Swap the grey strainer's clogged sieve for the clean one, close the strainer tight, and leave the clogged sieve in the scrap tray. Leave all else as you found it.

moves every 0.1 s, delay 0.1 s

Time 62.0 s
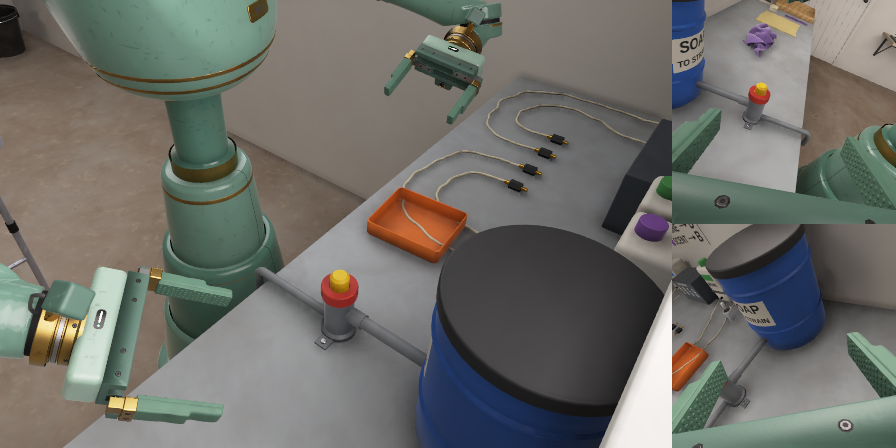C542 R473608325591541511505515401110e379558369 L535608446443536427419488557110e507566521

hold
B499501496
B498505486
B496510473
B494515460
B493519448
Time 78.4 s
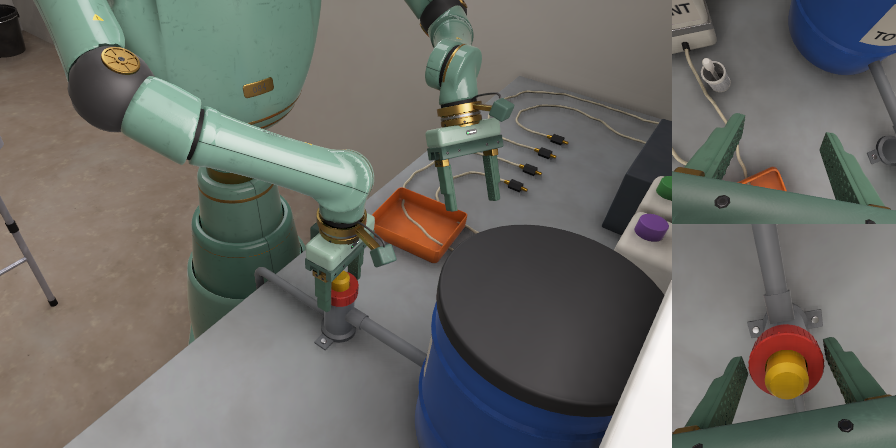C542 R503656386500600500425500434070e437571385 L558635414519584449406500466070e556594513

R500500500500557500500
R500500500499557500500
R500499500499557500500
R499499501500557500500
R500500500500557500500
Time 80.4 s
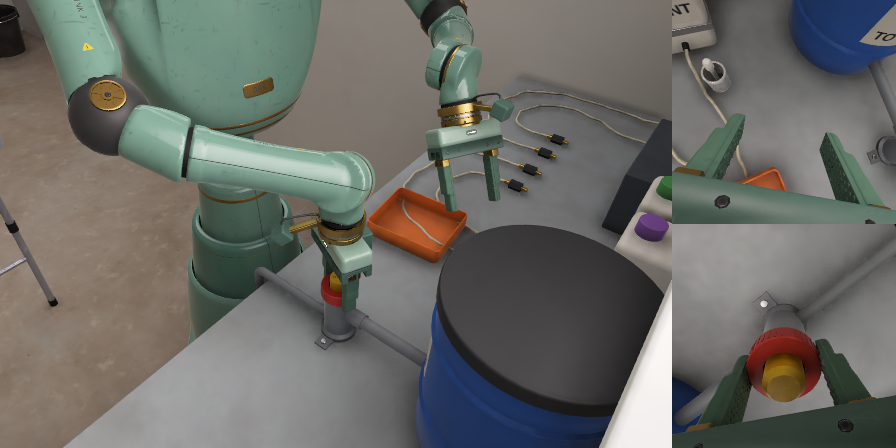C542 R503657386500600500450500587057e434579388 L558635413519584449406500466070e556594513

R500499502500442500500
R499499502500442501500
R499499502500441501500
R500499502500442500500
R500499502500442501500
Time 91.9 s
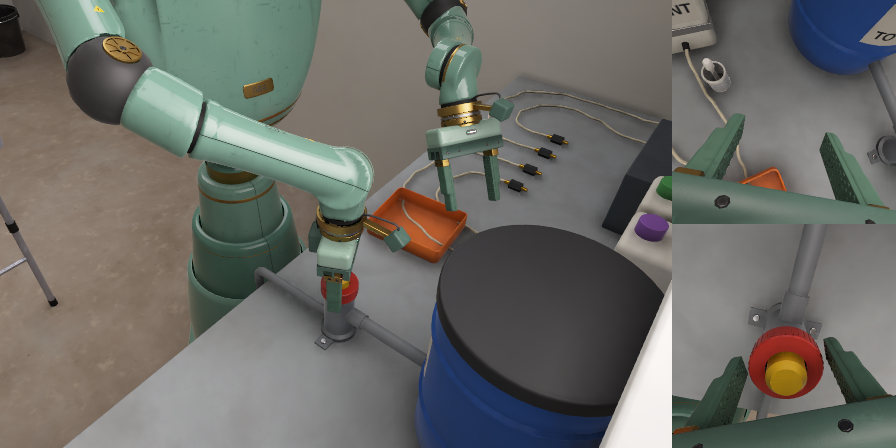C542 R503655386500600500468500405071e439566383 L558635414519584449406500466070e556594513

R500500500499558500500
R500500500499558500500
R500499500500557500500
R499500501500557500500
R499500500500557500500
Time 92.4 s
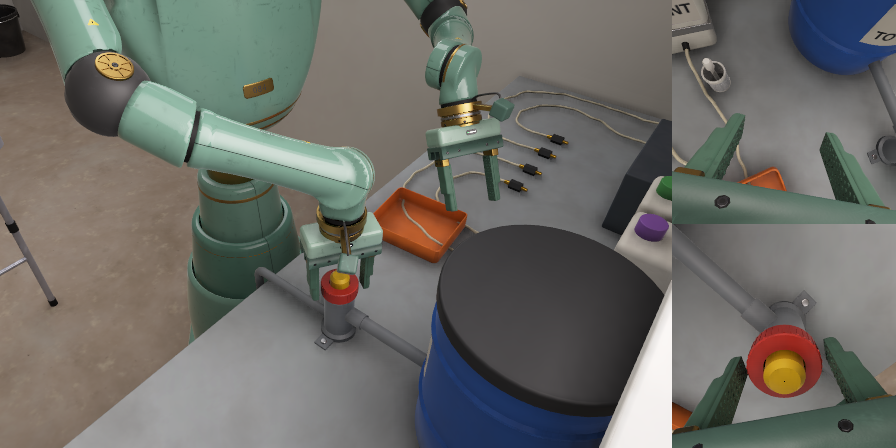C542 R503655386500600500400500491071e436572384 L558635414519584449406500466070e556594513

R500500501499557500500
R500499500499557500500
R500500501500557500500
R500500500500558500500
R500500500500558500500
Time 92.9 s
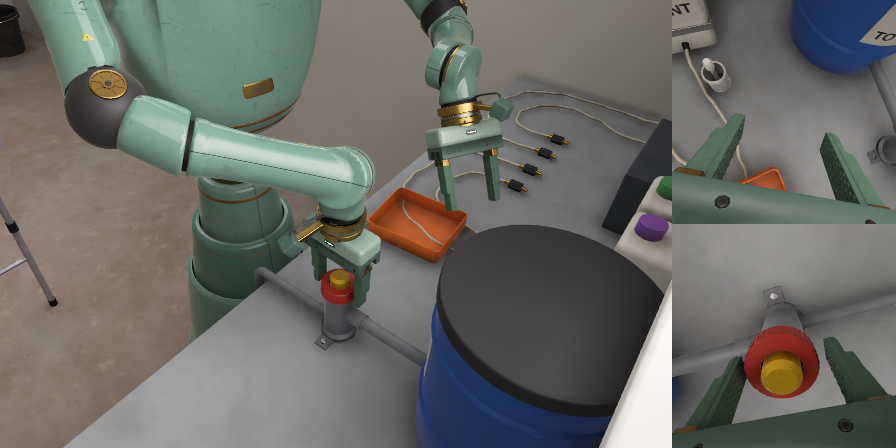C542 R503655386500600500434500575071e434576386 L558635414519584449406500466070e556594513

R500500500500545500500
R499500500500522500500
hold
hold
R500499501500500500476
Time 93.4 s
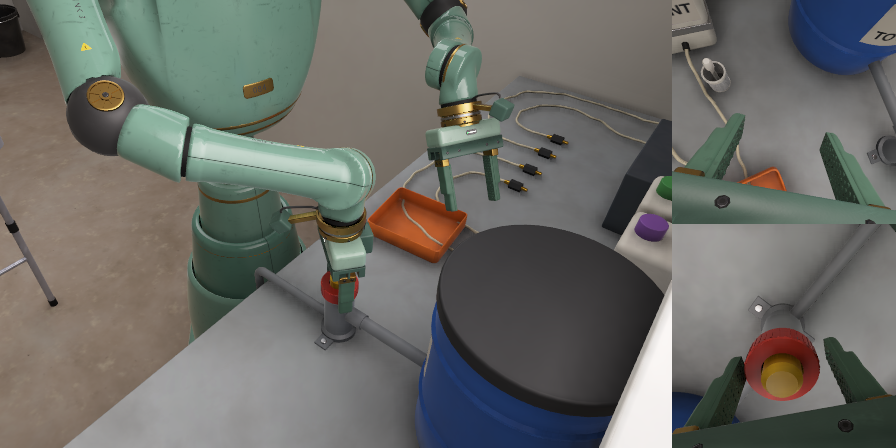C542 R503655386500600500479500598071e433579387 L558635414519584449406500466070e556594513

hold
hold
hold
R500499502500487500500
R500499502500465500500
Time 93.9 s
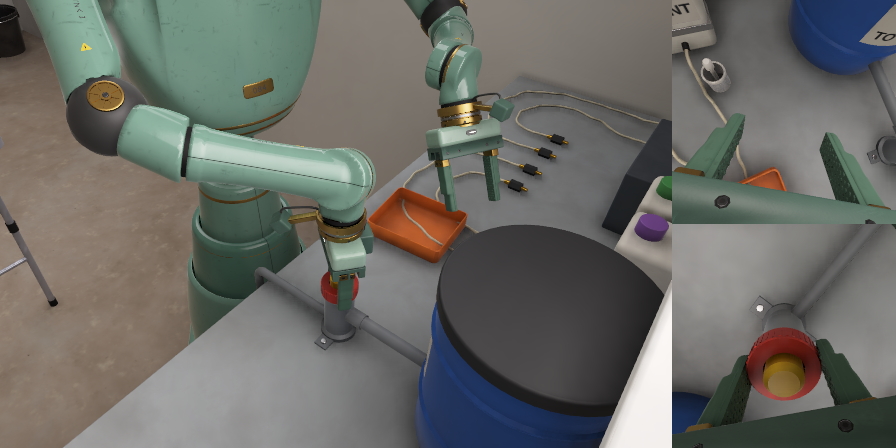C542 R503655386500600500478500598058e433579387 L558635413519584449406500466070e556594513

R500499502500448500500
R500499502500442500500
R500499502500442500500
R500499503500442500500
R500499503500442500500
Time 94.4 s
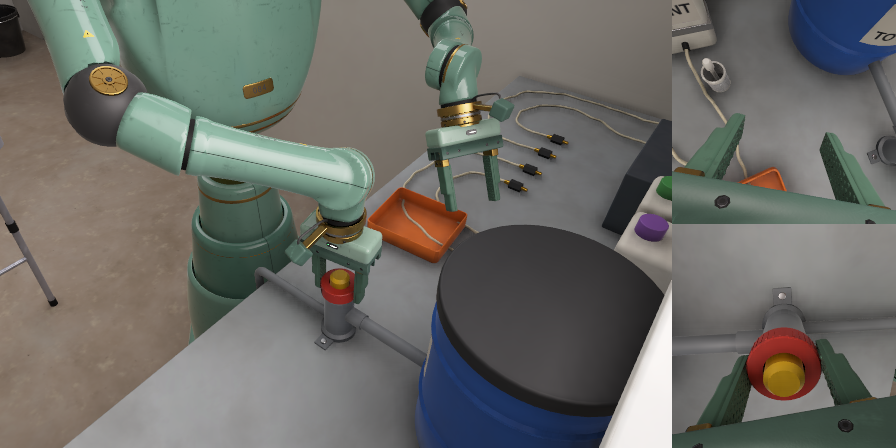C542 R503655385500600500409500541058e435574385 L558635413519584449406500466070e556594513

R500499503500442500500
R500499503500442500500
R500499503500442500500
R500499503500442501500
R500499503500442501500
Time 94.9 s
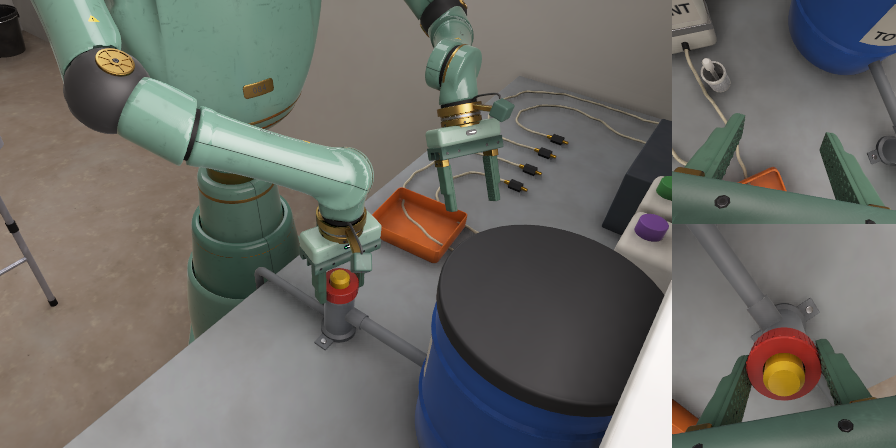C542 R503655385500600500426500433058e438568384 L557635413519584449406500466070e556594513

R499499503500442500500
R499499503500442500500
R499499503500442501500
R500499502500442500500
R500499502501455500500
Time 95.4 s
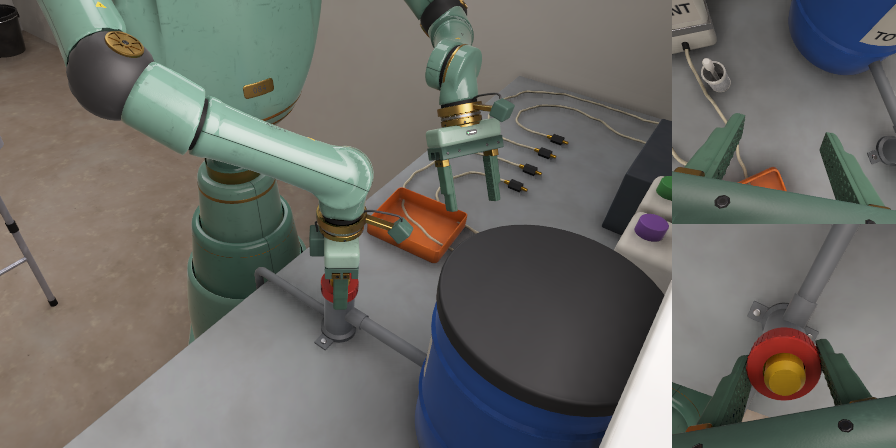C542 R503655386500600499510499401058e440564383 L558635413519584449406500466070e556594513

R500499502501477500500
hold
hold
R500499502500501500513
hold
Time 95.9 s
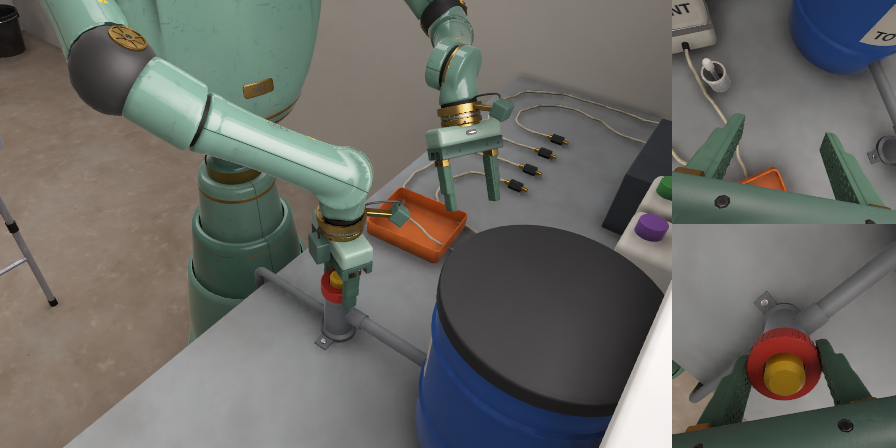C542 R503655386500600500540500408071e441563383 L558635413519584449406500466070e556594513

hold
R499499500500500500500
R499498499
R500493500
R500487500
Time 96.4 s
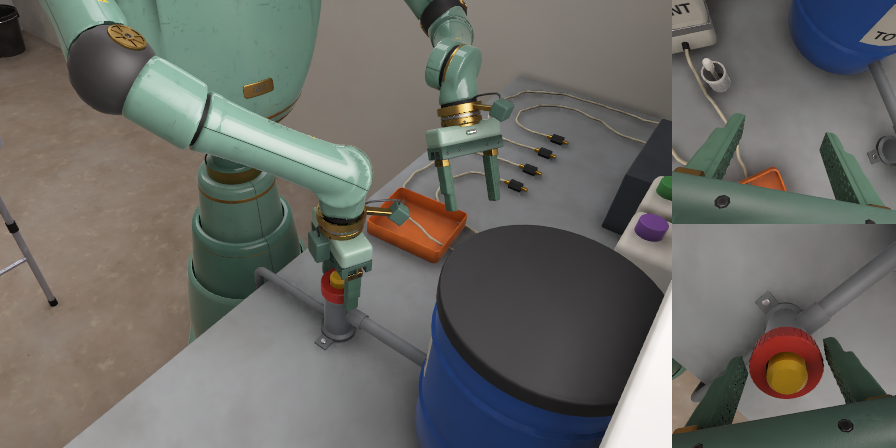C542 R503654386500600500540500408071e441563383 L558635414519584449406500466070e556594513

R500483500
R500484500500500500471
hold
R499499500
hold
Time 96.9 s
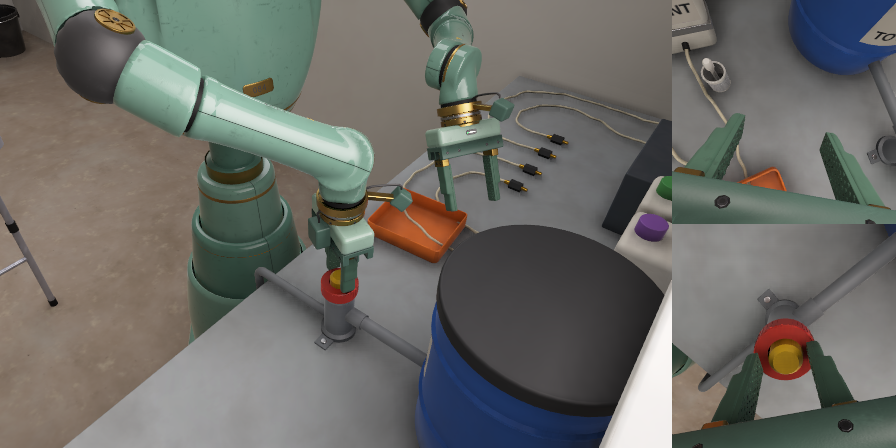C542 R503648386500600500540500408042e440558381 L558635414519584449406500466070e556594513

hold
R500500501500500500460
R500500501500500500460
R500500501500500500490
R500500501500500500490
R500500501500500500490
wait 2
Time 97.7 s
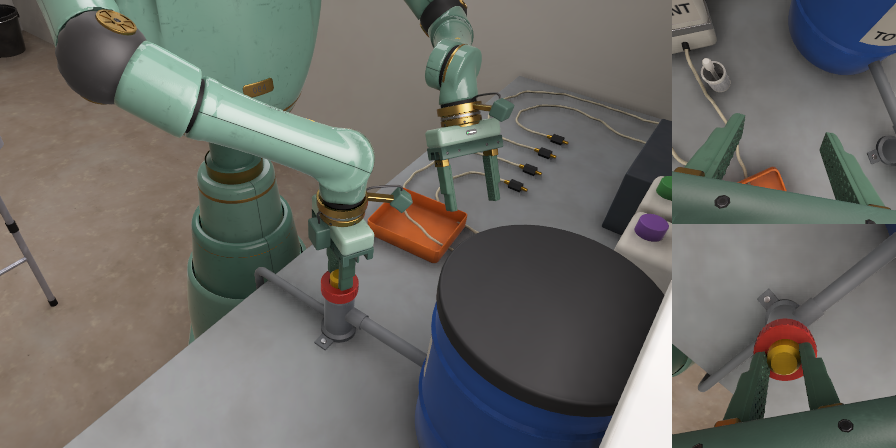C542 R503648386500600499540500408029e440558381 L557635414519584449406500466070e556594513

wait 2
R500497500
R499494500
R499491500
R500492501
R500495501
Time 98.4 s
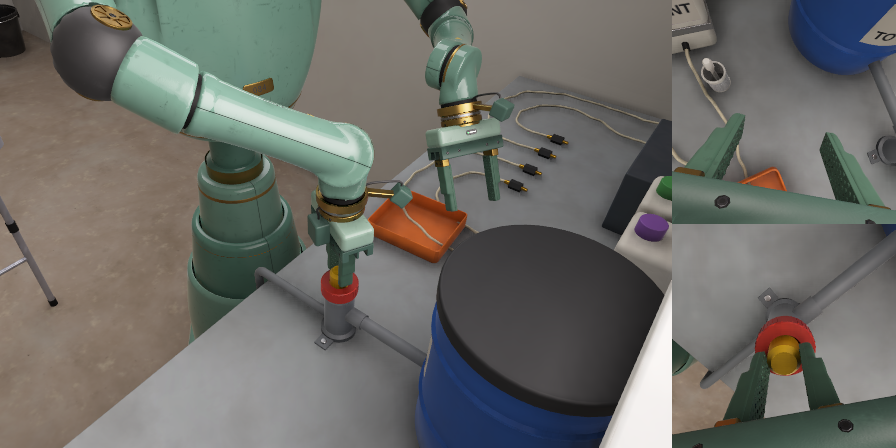C542 R503646386500600500540500408029e439557380 L558635414519584449406500466070e556594513

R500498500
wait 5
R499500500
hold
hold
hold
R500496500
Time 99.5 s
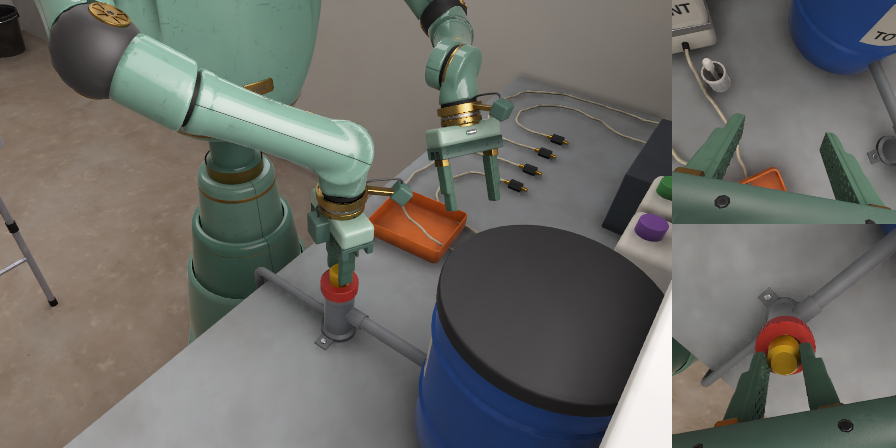C542 R502645386500600500540500408029e439556380 L558635414519584449406500466070e556594513

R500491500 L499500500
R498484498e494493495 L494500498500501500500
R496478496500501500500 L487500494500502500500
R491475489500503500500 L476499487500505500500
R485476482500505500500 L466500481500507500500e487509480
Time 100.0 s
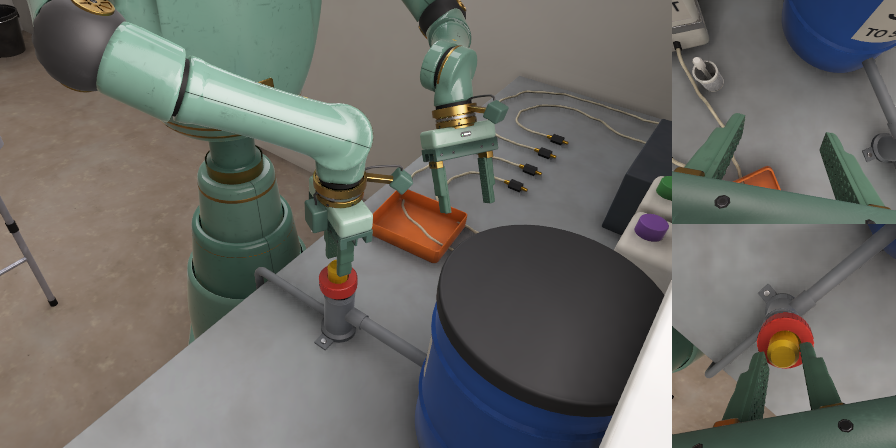C542 R501638385500600499539499408022e437553378 L554635412518584448405500468070e555595512

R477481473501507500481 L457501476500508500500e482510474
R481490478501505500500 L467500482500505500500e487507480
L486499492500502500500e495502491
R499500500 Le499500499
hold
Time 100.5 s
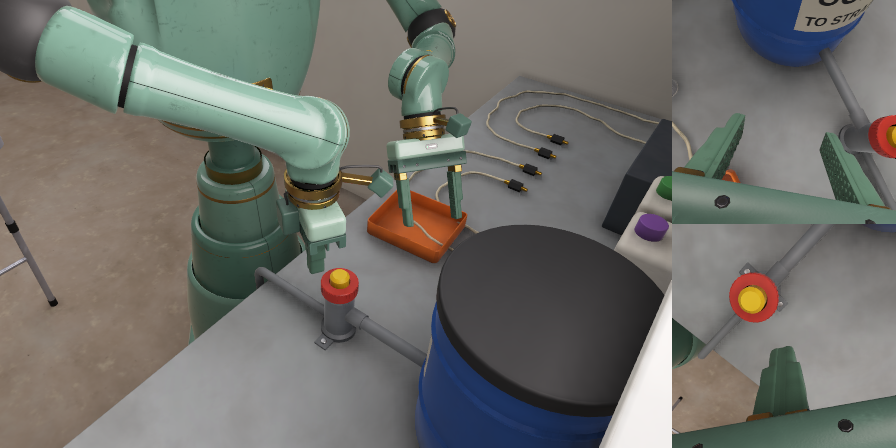C542 R494632376501600500532500405000e428548374 L540636404513584447403500476070e549598503

hold
hold
R503503504500499500540 L504499503500499500500
R507508509500498500540 L510499506500498500500
R512514515500496500540 L514499509500497500500
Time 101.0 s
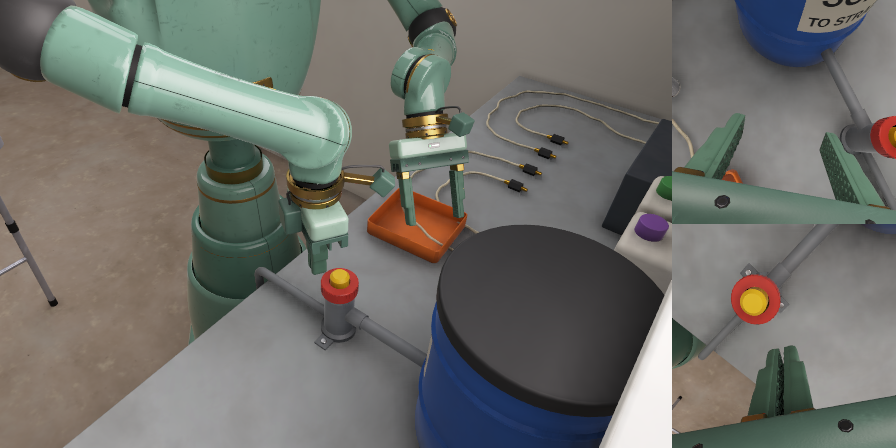C542 R495633377500600500533500406019e428548374 L541635405513584447403500475070e549598503

R515520518500496500514 L516499510500497500500
R515524519499496500500 L515499509500498500500
R512525516499496500500 L512499507500498500500
R508521510 L506499504
R503516504
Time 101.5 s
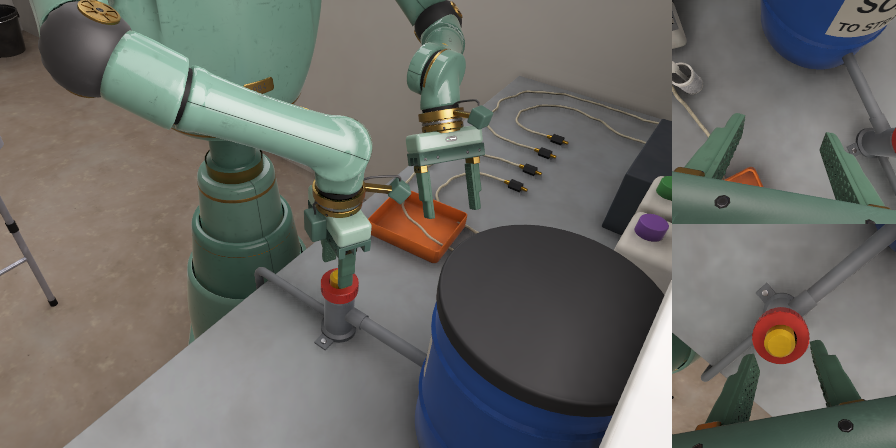C542 R502644385500600500540500408048e437556379 L548635409516584448404500471070e553596508

R500511501
R500507500
hold
hold
hold
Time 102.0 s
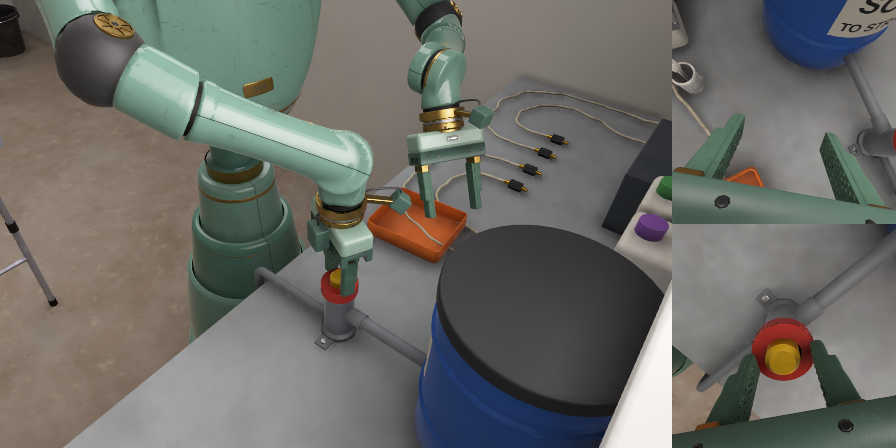C542 R502649386500600500540500408048e439559381 L549635409516584448404500471070e553596508

R499499500500500500460
R499500500500500500460
R500500500500500500464
hold
hold
hold
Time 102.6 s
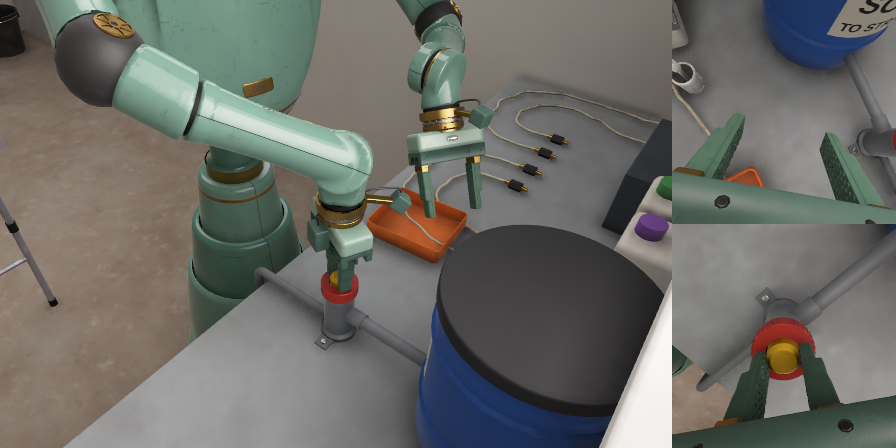C542 R502649385500600500540500408029e439559381 L548635409516584448404500471070e553596508

R500496501
R500493501
R499491500
R499492500
hold
hold
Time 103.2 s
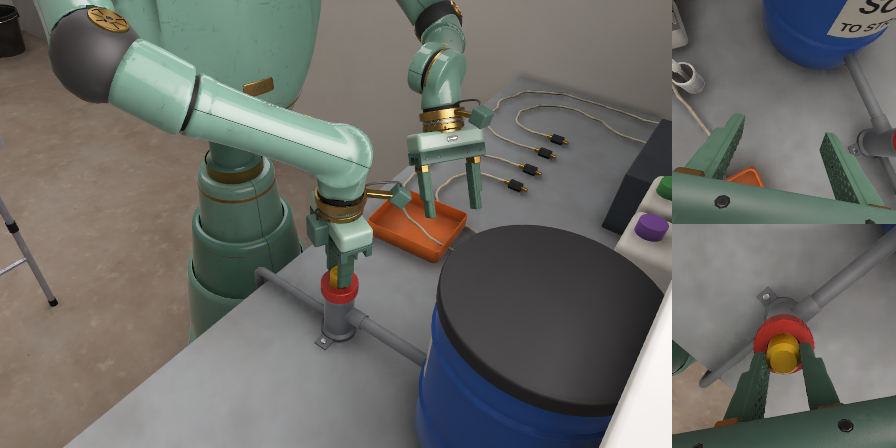C542 R502646385500600500540500408029e438558380 L549635409516584448404500471070e553596508

hold
R500499501
R500506501
R500508500
R499507500500500500540
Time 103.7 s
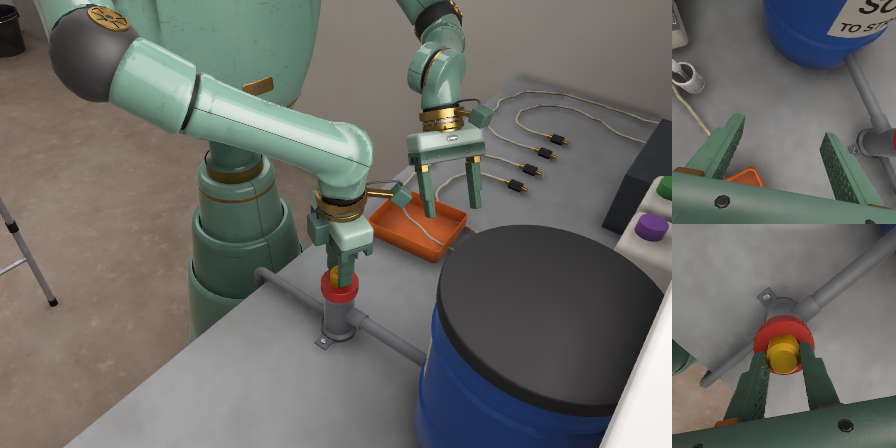C542 R502647386500600500540500408029e439558381 L548635409516584448404500471070e553596508

R499505501500500500540
R499502501500500500531
R500500500
hold
R500501500500504500500
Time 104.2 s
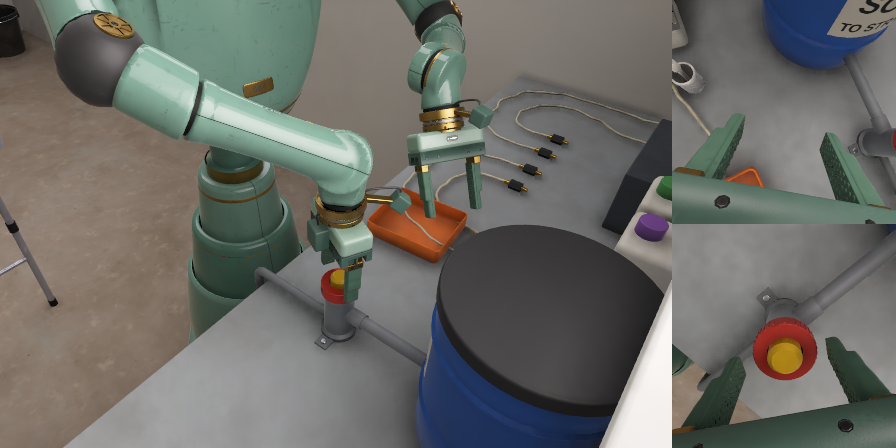C542 R502649386500600500540500408074e439559381 L548635409516584448404500471070e553596508

R500502500500509500500
R500504500500517500500
R500506501500525499500
R499508501500533500500
R499509500500538500500
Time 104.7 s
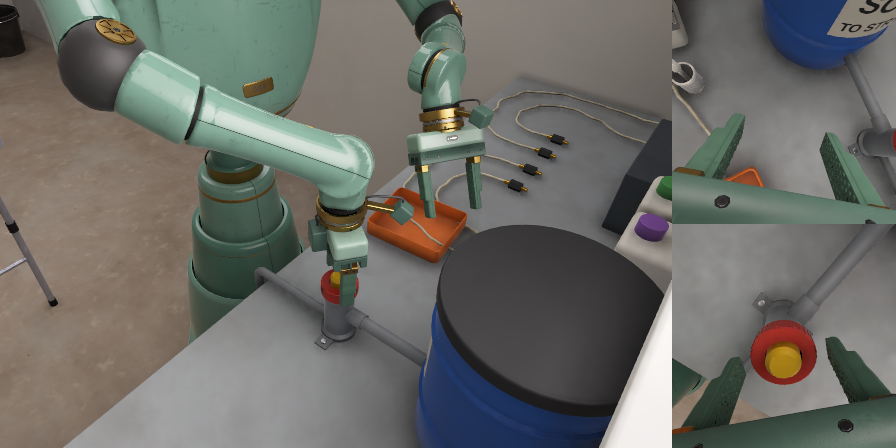C542 R502651386500600500511500401074e439563382 L549635409516584448404500471070e553596508

R500509500500536500500
R499508500499530500500
R500505501499522500500
R500503501500514500473
hold
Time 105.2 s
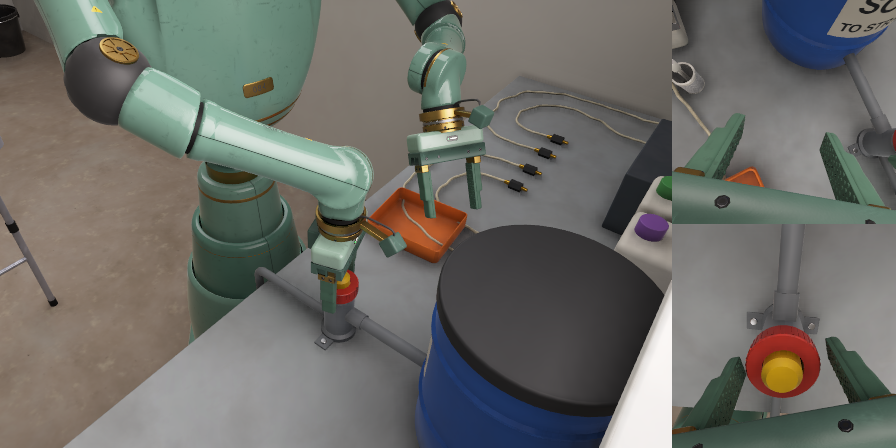C542 R502655386500600500458500409074e438567384 L548635409516584448404500471070e553596508

hold
hold
R499500500500497500500
R499500500500483500500
R500500500500467500500
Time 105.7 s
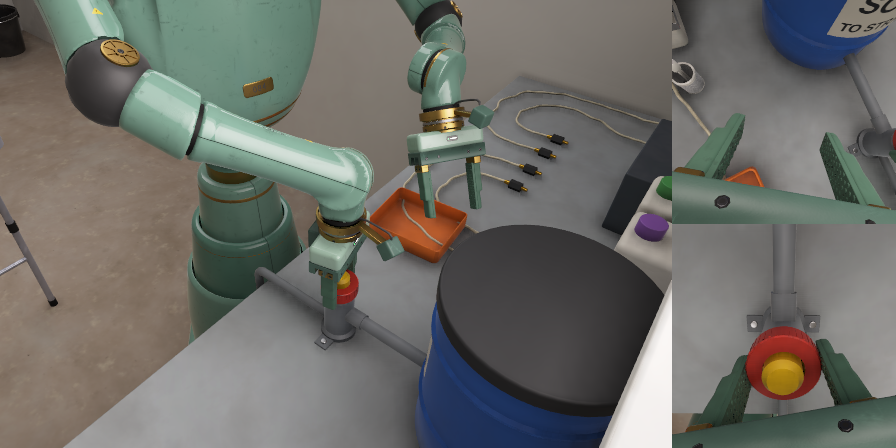C542 R502655386500600500459500409058e439567384 L548635409516584448404500471070e553596508

R500500500500459500500
R500500500500457500500
R500500501500457500500
R500500501500457500500
R499500500500457500500
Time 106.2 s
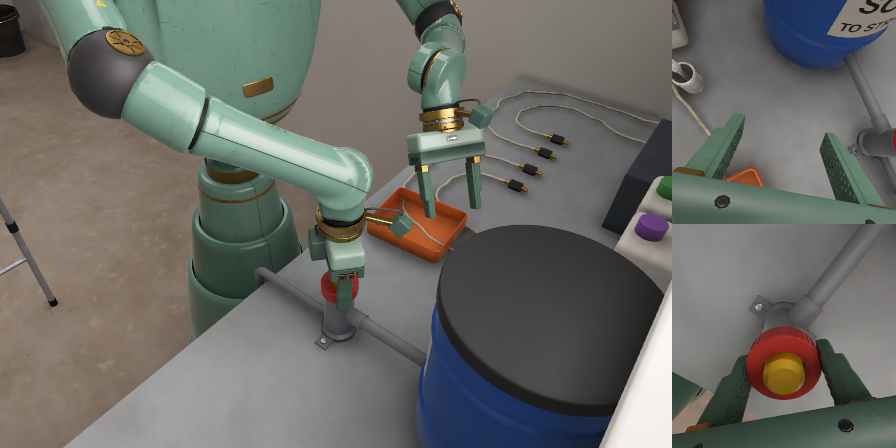C542 R502655386500600499532500405058e440563383 L548635409516584448404500471070e553596508

R499499500501460500500
R500499500501475500500
R500500501500490500500
hold
hold
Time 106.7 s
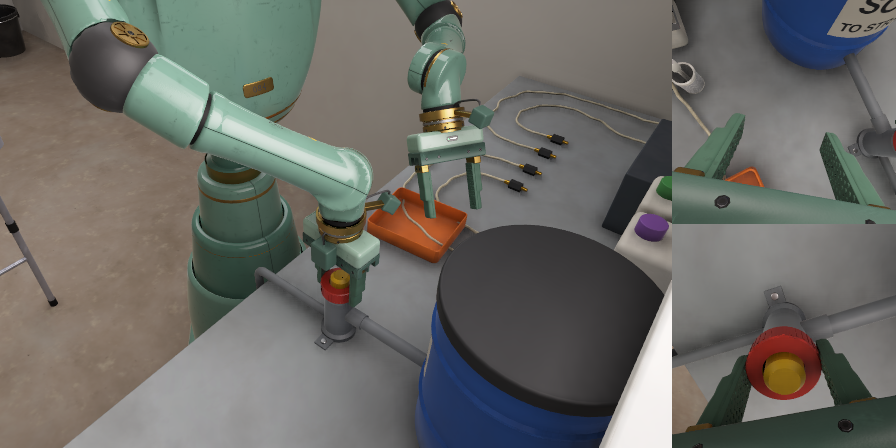C542 R502655385500600500571500430058e441562383 L548635409516584448404500471070e553596508

R499499501500501500513
hold
hold
R500500500
R500496500
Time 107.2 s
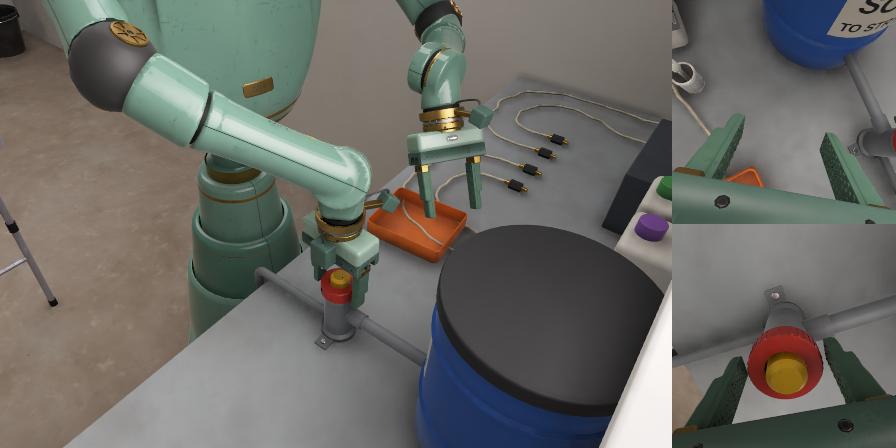C542 R502655386500600499571500430071e441562383 L548635409516584448404500471070e553596508

R500490500
R500484500
R500483500
R500487500500500500471
R500495500
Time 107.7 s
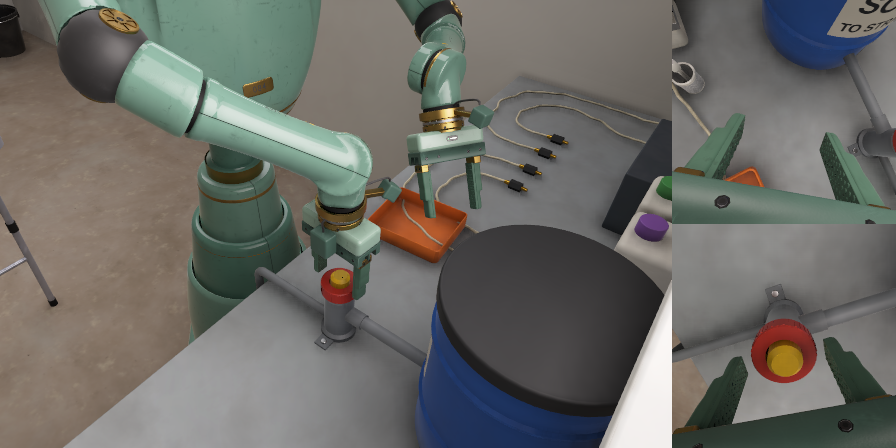C542 R502649386500600499571500430053e440558381 L548635409516584448404500471070e553596508

R500500500
hold
hold
R500500501500500500460
R500500501500500500460
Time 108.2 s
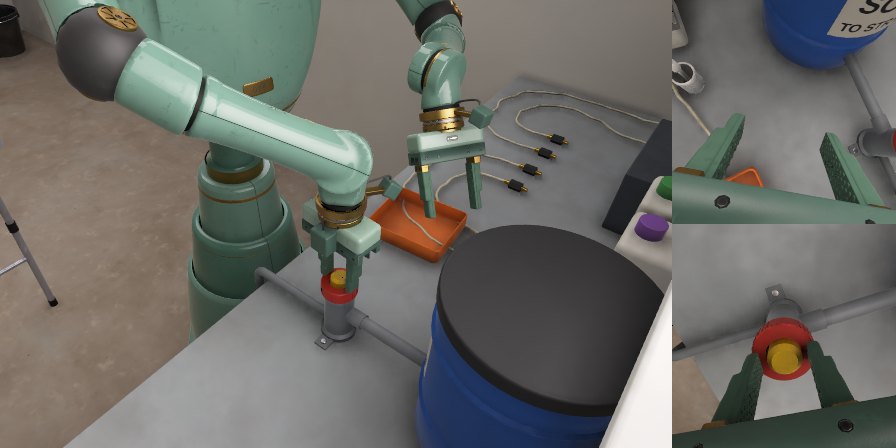C542 R502649385500600499571500430030e440558381 L548635409516584448404500471070e553596508

R500500500500500500490
R500500500501499500490
R500500500501500500490
R499500501500500500500
hold
hold
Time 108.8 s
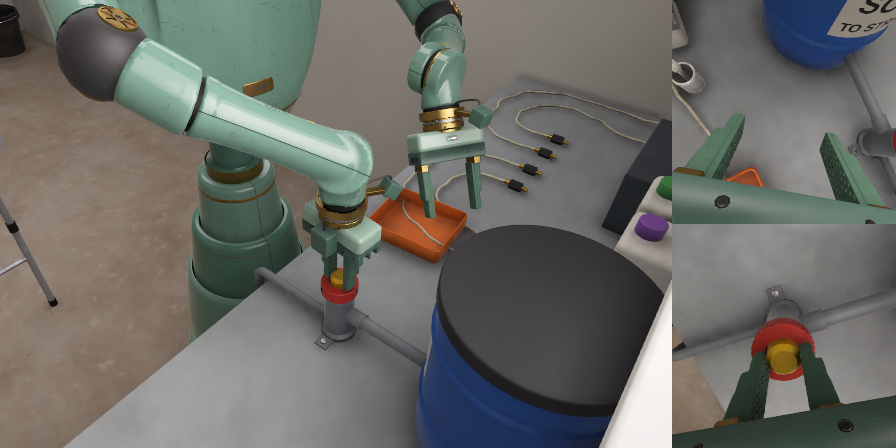C542 R502649385500600500571500430029e440558381 L548635409516584448404500471070e553596508

hold
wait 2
R500497500
R500493500
R500491501
R499492501
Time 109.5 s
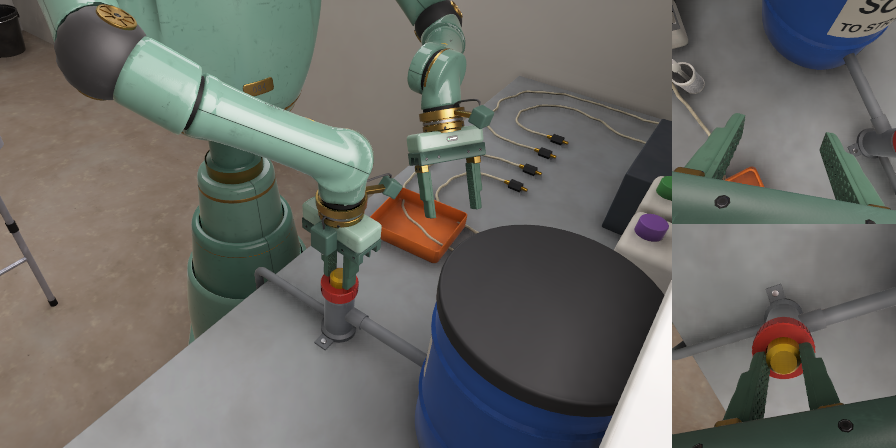C542 R503648385500600500571500430029e440557381 L549635409516584448404500471070e553596508

R499495500
hold
hold
hold
R500495500
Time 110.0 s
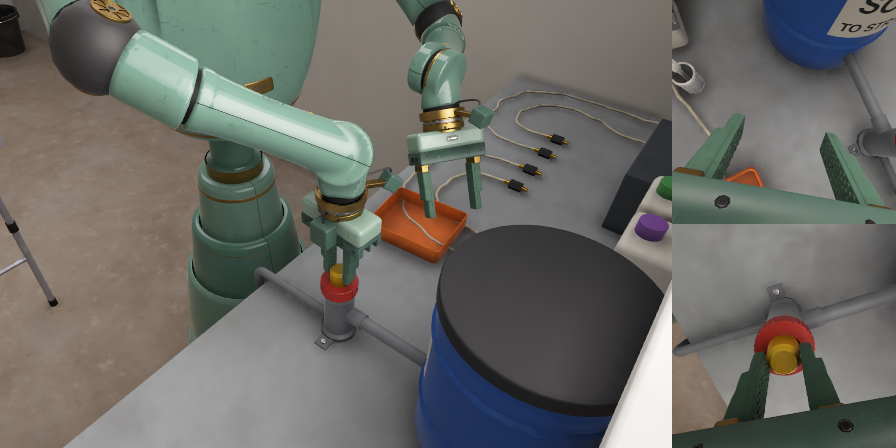C542 R502645386500600500571500430029e439555380 L549635409516584448404500471070e553596508

R500490500 L499500500
R498483498 L496500498500501500500
R494477496500501500500 L490500495500502500500
R487474489500504500500 L480500490500503500500
R479476481500506500500 L471500485500505500500
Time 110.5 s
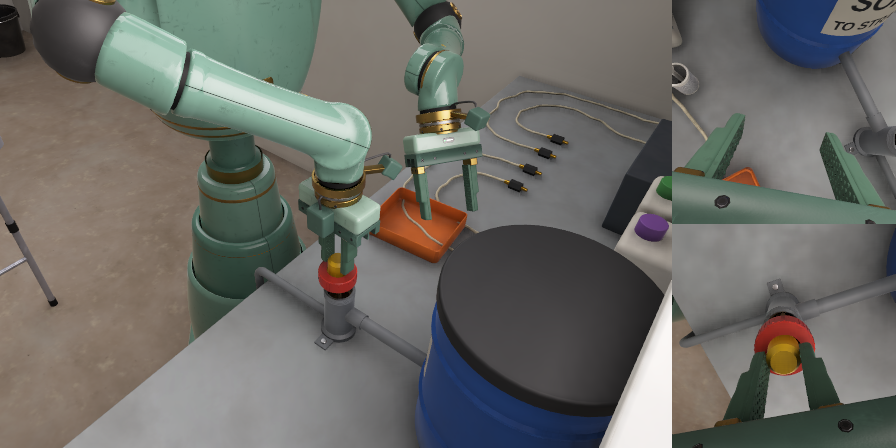C542 R500636383500600499570499428029e435549377 L544635407514584447404500473070e551597506

R470482472500508500500 L463500479500507499500
R463488465500510500500 L458500476500508499500e480508473
R459495462501511501500 L454501475500509500500
R457498461501511501500 L453501475501509500500
R457500461500512501500 L454502475501508500500
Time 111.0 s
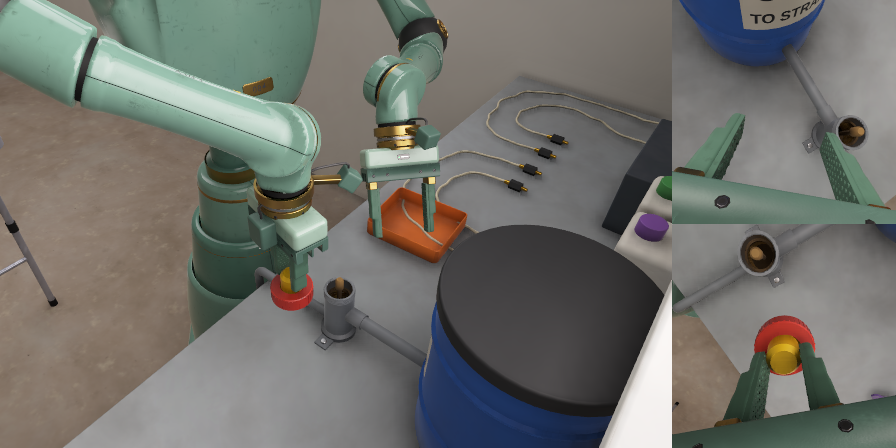C542 R483631368500600500558500418029e420544371 L525636396508584446401500486070e544599495

R458500461499512500500 L455504476500508500500
R462500465499510500500 L461506479500507500500
R467499470500508500500 L469507483500506500500
R477499479500506501500 L479506489500504501500
R486499487500505501500 L487504494499503501500e490502495
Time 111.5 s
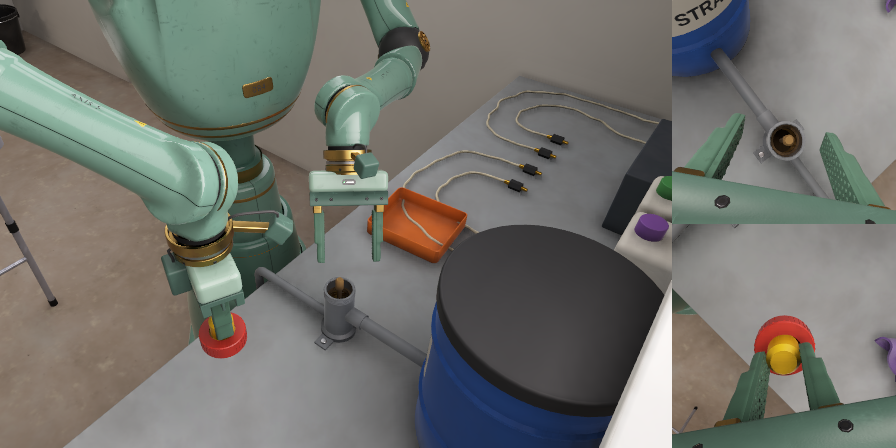C542 R463631350501600500542500409029e402543369 L505639385501585447400501499070e533599481

R494499494 L494502497
hold
L500500501500500500500
hold
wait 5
R500499501 L500503501500500500466
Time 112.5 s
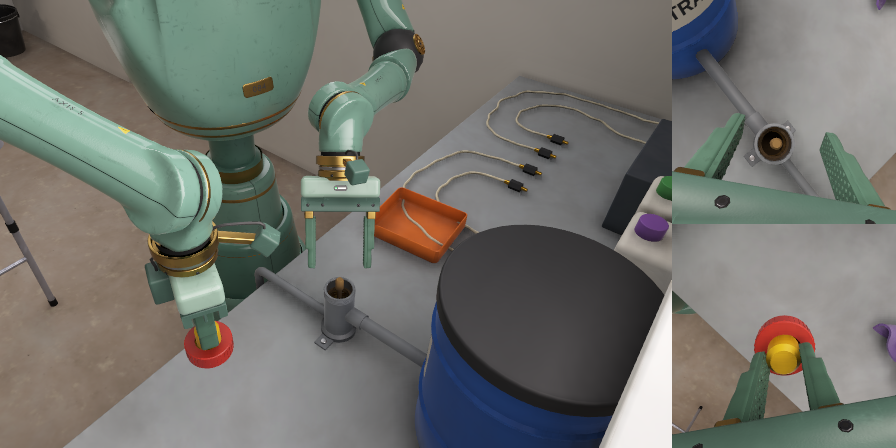C542 R461631348500600500539500408029e400543369 L502640384500584446400500500070e530600480

L500508501
L501514502
L501518502
L501520502
L500519502
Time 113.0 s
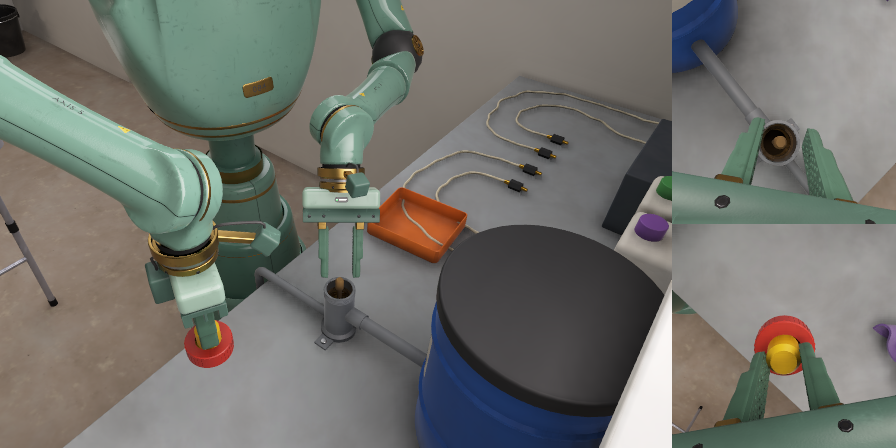C542 R461631348500600500539500408029e400543369 L503647384500585447400500500036e530600481

L500515501
L500509501
L500504501
hold
hold
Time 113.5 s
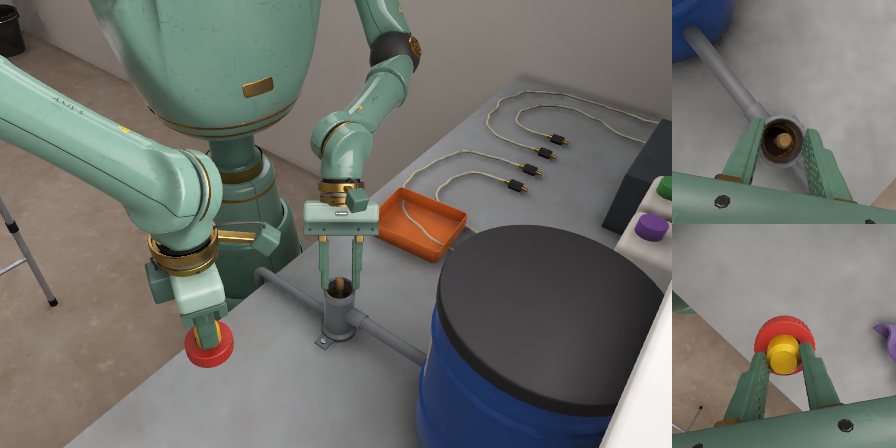C542 R461631348500600500539500408029e400543369 L503653385500584446400500501036e529601481

L500499500500500500464
hold
hold
hold
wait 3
L500495501
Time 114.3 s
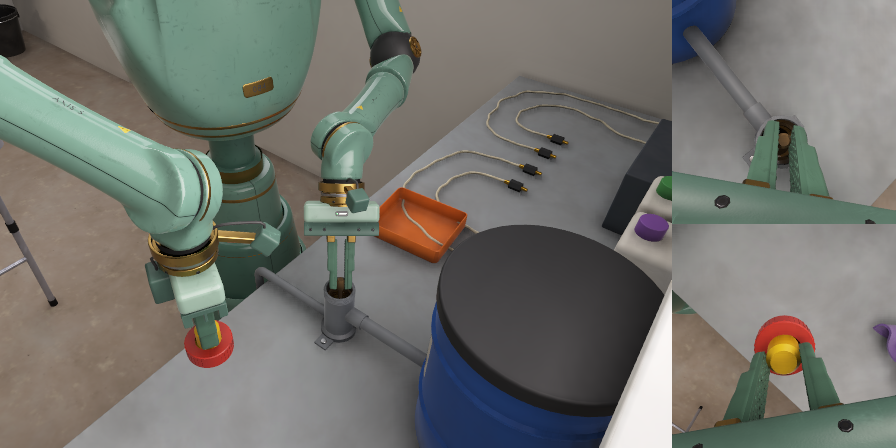C542 R461631348500600500539500408029e400543369 L503652385500585447400500501011e529601481

L500490501
L500481500
L499473500
L500466501
L501463502
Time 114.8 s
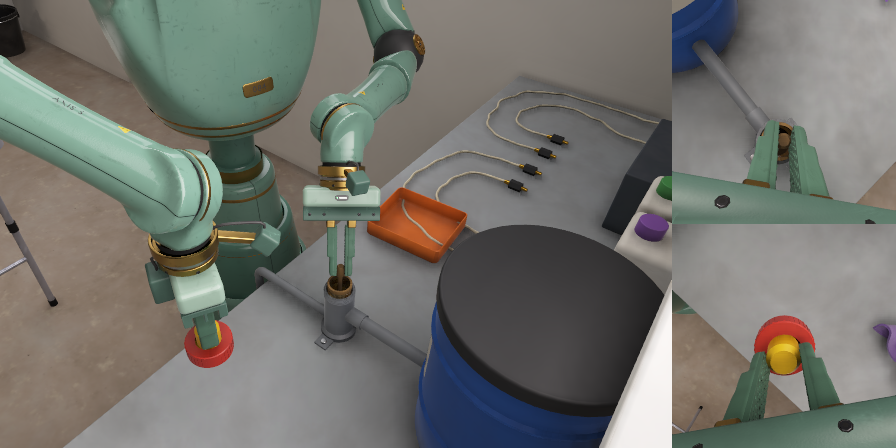C542 R461631348500600500539500408029e400543369 L503641385500584446400500501011e532600481

L504464508e506497501
L509468516501499500500
L515476528501498500500
L522484538500496500500
L527492545500495500500
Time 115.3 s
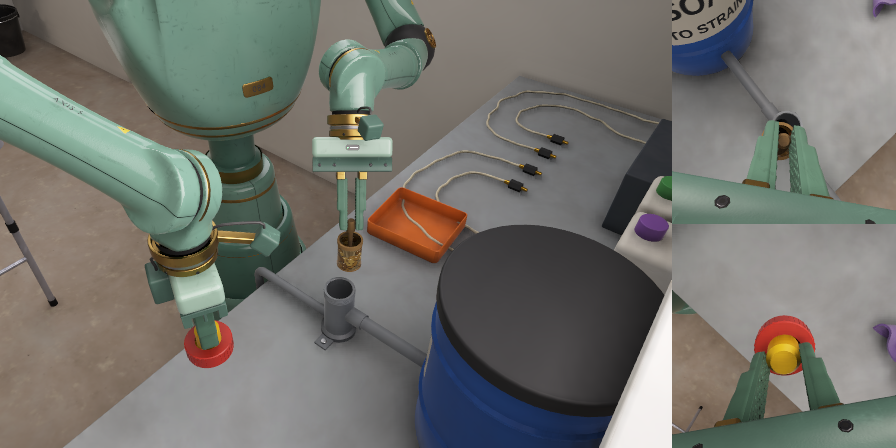C542 R461631348500600500539500408029e400543369 L508627393501584446400500498011e536599484

L529497549501495500500e521504545
L530500551501494500500e520502549
L530501551501494500500e520497552
L530503550501494500500e519492553
L529506549501494500500e517488554
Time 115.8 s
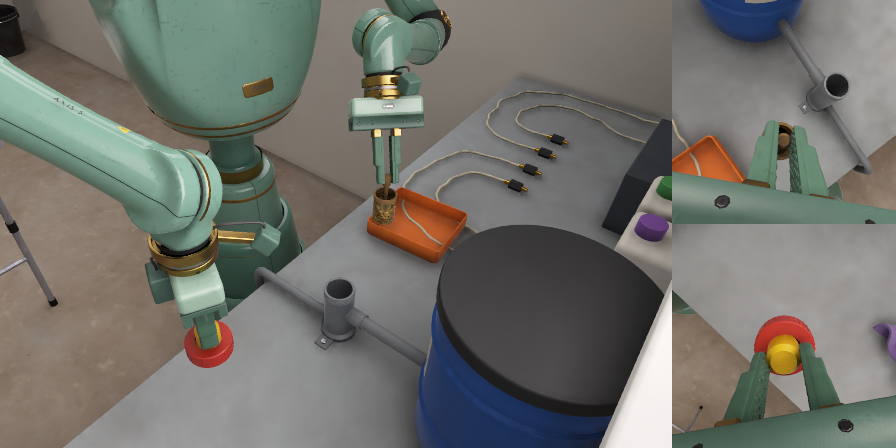C542 R461631348500600500539500408029e400543369 L525626421507584447401500488011e550599513

L527515545500495500500e513487553
L523523540500495500500
L519530532
L515531525500497500500
R500500500 L510526517
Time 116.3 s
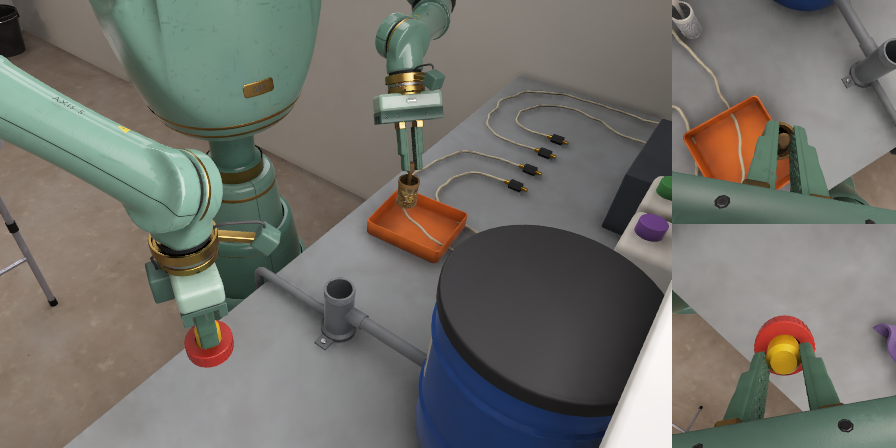C542 R461631348500600500539500408029e400543369 L537638439511584447402500480011e554592537

L506517511
L503508506
hold
L500500500
hold
L500500500
L500504501
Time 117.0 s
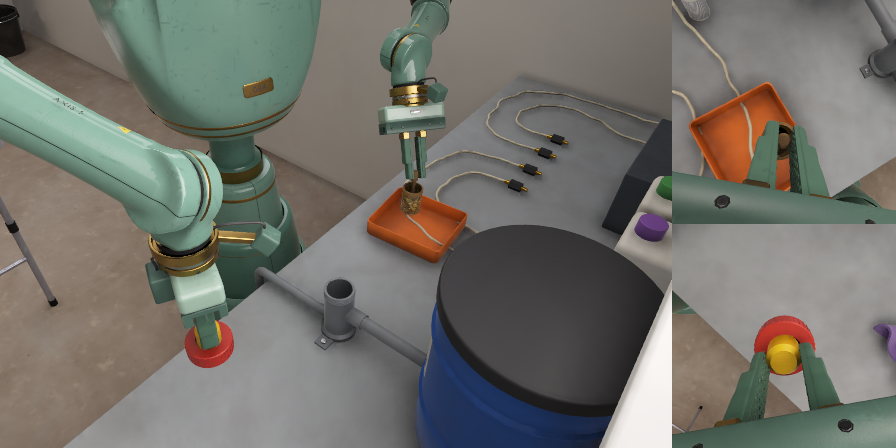C542 R461631348500600500539500408029e400543369 L539643442511584448402500479011e554591540

L500510502500499500500
L500517502
L500523502
L500526502
L500526502
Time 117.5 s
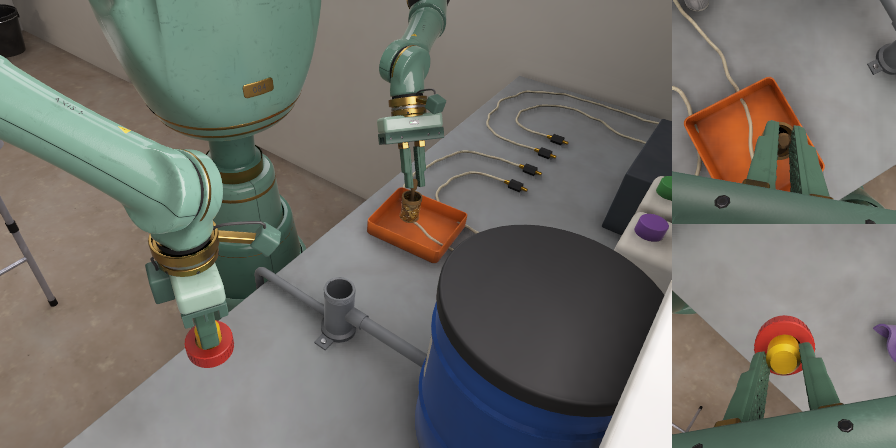C542 R461631348500600500539500408029e400543369 L539651443511585448402500479011e551594540

L500520501
L500514501
L500508501500499500500
L500504501
hold
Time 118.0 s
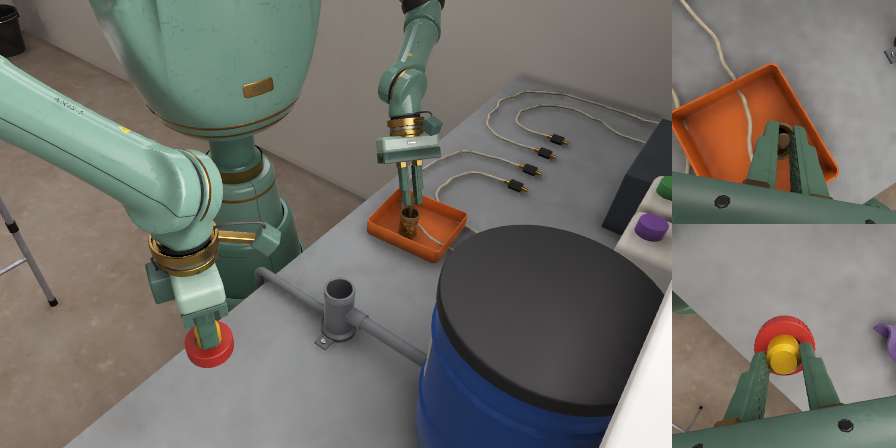C542 R461631348500600500539500408029e400543369 L539659443512584448402500478011e550595540

hold
L500503500501500500528
hold
L500502500
hold
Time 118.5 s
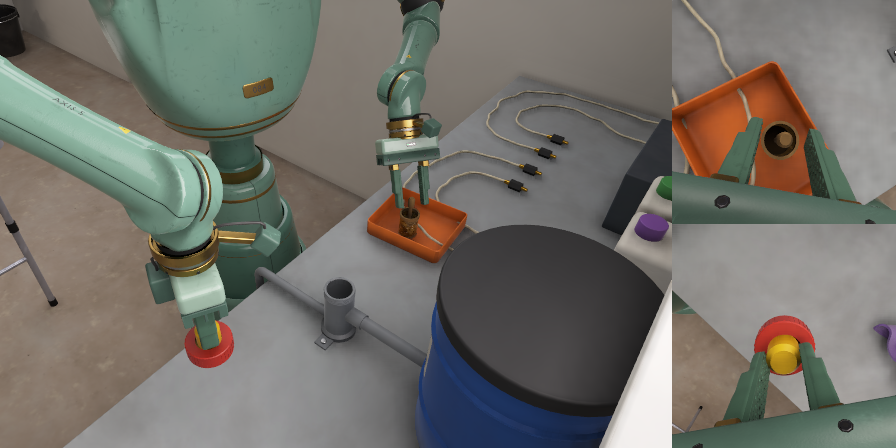C542 R461631348500600500539500408029e400543369 L539660443512585448402501478039e549596540

L500498501
L500495501
L500490500e500499502
L501482499e502497502
L503475497499499500540
